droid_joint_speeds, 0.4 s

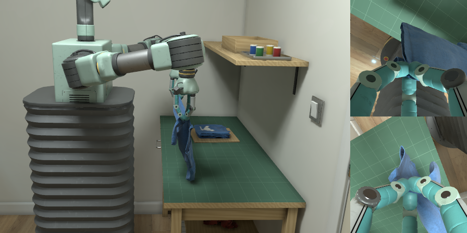R joints 105 29 -98 121 -110 100 115, 401 -93 312, 0 0 -100, -55 84 0, 0, tips 0 -5 147, 6 2 148, -7 6 146. L joints 95 54 -85 126 -122 117 4, 399 240 310, 1 0 -100, 88 -48 1, 0, tips 0 7 146, 5 -3 148, -10 -5 146. Torso joints 449. Base. Camera 277 -1345 672, 6 96 -28, 100 -6 3

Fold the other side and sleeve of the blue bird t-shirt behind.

[0.15, -0.08, 0.16, 0.03, 0.16, 0.13, 0.07, 0.74, 0.000, 0.000, 0.000, 0.000, 0.000, 0.000, 0.000, 0.000, 0.000, 0.22, 0.11, 0.06, 0.06, 0.14, 0.19, -0.12, 0.78, 0.000, 0.000, 0.000, 0.000, 0.000, 0.000, 0.000, 0.000, 0.000, 0.000, 0.000, 0.000, 0.000]
